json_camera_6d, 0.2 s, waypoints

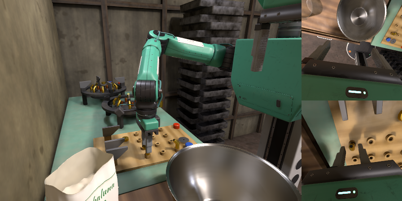R -15 167 632, 0 95 32, -33 -30 89, 34. L 228 -50 279, 1 95 32, -40 -29 87, 110. Base. Camera 420, 0 -95 -32
{"right": {"position": [-0.015, 0.167, 0.632], "rotation": [-0.942, 0.106, -0.317, -0.334, -0.300, 0.893], "gripper": 0.034}, "left": {"position": [0.228, -0.050, 0.279], "rotation": [-0.917, 0.133, -0.376, -0.399, -0.294, 0.869], "gripper": 0.110}, "base": [0.000, 0.000, 0.000]}

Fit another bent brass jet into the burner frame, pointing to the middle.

{"right": {"position": [-0.015, 0.180, 0.636], "rotation": [-0.942, 0.105, -0.318, -0.335, -0.300, 0.893], "gripper": 0.034}, "left": {"position": [0.228, -0.050, 0.279], "rotation": [-0.917, 0.134, -0.376, -0.399, -0.293, 0.869], "gripper": 0.110}, "base": [0.000, 0.000, 0.000]}
